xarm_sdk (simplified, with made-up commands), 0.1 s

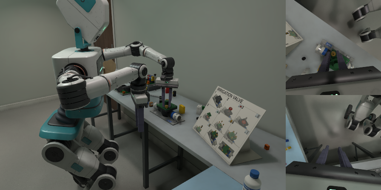R 345 -311 147, 0 0 -100, -17 99 0, 39. L 520 13 102, -1 0 -100, -95 30 1, 26. Base. Camera 324 -1125 616, 4 93 -36, 100 -5 -2
right.set_servo_cartesian([345.2, -310.5, 147.0, -179.9, 0.2, -170.3])
right.set_gripper_position(260)
left.set_servo_cartesian([519.9, 12.9, 102.5, 179.6, 0.0, -107.6])
left.set_gripper_position(170)
base.move(0.0, 0.0, 0.0)

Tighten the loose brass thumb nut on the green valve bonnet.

right.set_servo_cartesian([345.1, -310.5, 147.1, -179.9, 0.2, -170.3])
left.set_servo_cartesian([519.9, 12.7, 102.7, 179.7, 0.0, -105.9])
